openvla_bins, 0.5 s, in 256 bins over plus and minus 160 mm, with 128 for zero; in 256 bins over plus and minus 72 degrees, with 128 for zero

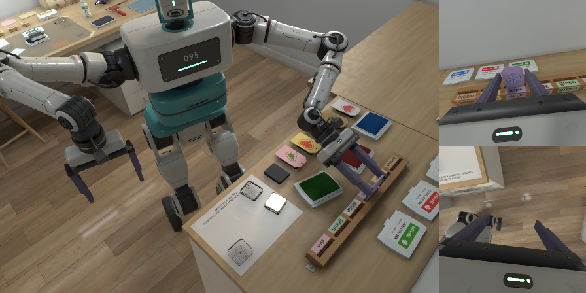R -282 107 849, 8 68 73, -89 37 -26, 128. L 443 104 896, 66 72 -22, -73 53 -43, 65. Base. Camera 834, -8 -68 -73

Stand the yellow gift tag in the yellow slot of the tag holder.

128 128 128 128 128 128 255 122 122 130 128 128 128 130 128 128 128
